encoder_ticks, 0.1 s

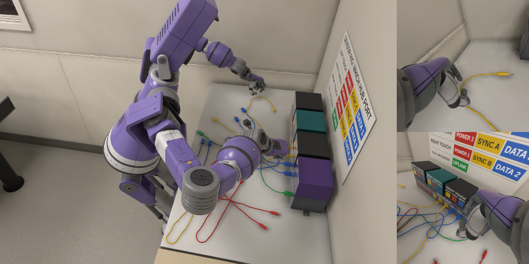R joints 137 74 -123 132 -119 43 -106, 447 -179 188, 1 34 -94, 100 6 4, 12, tips 17 28 107, 17 66 108, 7 43 74, -10 40 66. L joints 95 74 -99 98 43 -39 87, 531 395 41, 14 -22 -96, -86 -51 -1, 13, tips 18 -27 106, 17 -67 108, 6 -43 74, -10 -40 66. Torso joints 467. Base. Camera 145 -925 1041, 3 72 -69, 100 -6 -3
3607,2886,649,3547,689,2541,838,12,17,28,107,17,66,108,7,43,74,-10,40,66,3124,2891,923,3159,2535,1608,3033,13,18,-27,106,17,-67,108,6,-43,74,-10,-40,66,467,0,0,2048

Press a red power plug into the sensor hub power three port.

3610,2886,650,3548,691,2544,838,12,17,28,107,17,66,108,7,43,74,-10,40,66,3185,2906,882,3214,2535,1571,3054,13,18,-27,107,17,-67,108,6,-43,74,-10,-41,65,466,0,0,2048
